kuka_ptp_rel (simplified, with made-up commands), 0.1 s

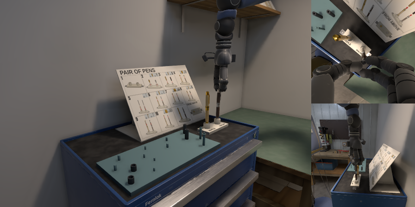R joints 129 60 -134 122 -74 10 -153, 619 -427 161, 0 -1 -100, 48 -88 1, 0, tips 0 -13 159, 15 14 161, -15 2 155. Torso joints 821. Base. Camera 304 400 312, 62 -75 -23, -77 -63 -2

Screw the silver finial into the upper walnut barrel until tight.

SET_thumb({thumb_x 0.0, thumb_y 1.4, thumb_z 0.0})
SET_index({index_x 0.0, index_y -1.0, index_z -0.3})
SET_middle({middle_x 0.0, middle_y -1.3, middle_z 0.3})
